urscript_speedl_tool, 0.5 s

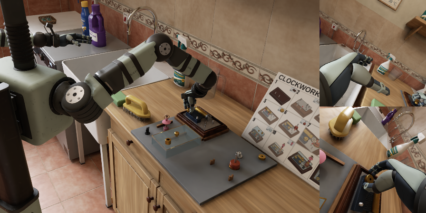R 148 688 1148, 0 100 0, -28 0 96, 30, tips 13 18 104, 20 61 105, 5 61 105, -9 34 55. L -342 490 1414, 93 15 -33, -33 0 -94, 81, tips 13 10 103, 18 -89 104, 3 -89 105, -11 -90 102. Base. Camera 761, 2 51 86, 100 -3 0

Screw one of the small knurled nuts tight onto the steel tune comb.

speedl(in_tool([-0.004, -0.004, 0.000, 0.01, -0.01, -0.62]), a=5) # right
rq_move(159) # right
set_thumb([0.000, 0.000, 0.000]) # right
set_index([0.000, 0.000, 0.000]) # right
set_middle([0.000, 0.000, 0.000]) # right
set_ring([0.000, 0.000, 0.000]) # right
speedl(in_tool([0.001, 0.000, 0.001, 0.00, 0.00, 0.00]), a=5) # left
rq_move(0) # left
set_thumb([0.000, 0.000, 0.000]) # left
set_index([0.000, 0.000, 0.000]) # left
set_middle([0.000, 0.000, 0.000]) # left
set_ring([0.000, 0.000, 0.000]) # left
set_base([0.000, 0.000, 0.000])
